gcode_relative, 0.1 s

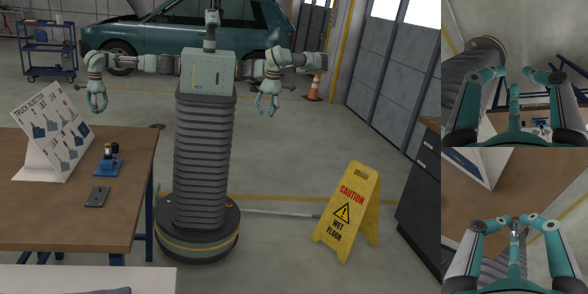R 231 -525 105, 11 1 -99, -98 -13 -11, 19, tips 0 -15 146, 16 9 146, -16 9 146. L 417 271 225, 0 1 -100, 89 45 0, 33, tips 0 24 146, 21 -12 147, -22 -13 147. Base. Camera 1850 2 711, -90 5 -42, 2 100 8

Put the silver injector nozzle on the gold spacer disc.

T1 G91 G1 X16.4 Y14.5 Z6.5 A0.0 B0.0 C2.7 S4.0
T2 G91 G1 X0.0 Y0.0 Z0.0 A0.0 B0.0 C0.0 S33.7
